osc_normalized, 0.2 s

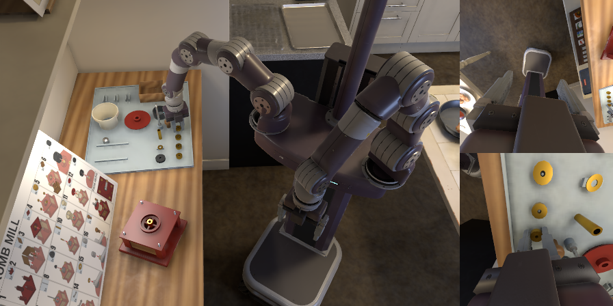R 26 -619 24, 0 -1 -100, 80 -60 1, 24. L 345 56 336, 0 0 -100, 0 -100 0, 94. Base. Camera 883 174 1292, -53 -33 -78, -53 85 0

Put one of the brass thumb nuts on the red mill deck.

[-0.003, 0.001, 0.011, 0.000, 0.000, 0.000, 0.59, 0.000, 0.000, 0.000, 0.000, 0.000, 0.000, -1.00, 0.000, 0.000, 0.000]
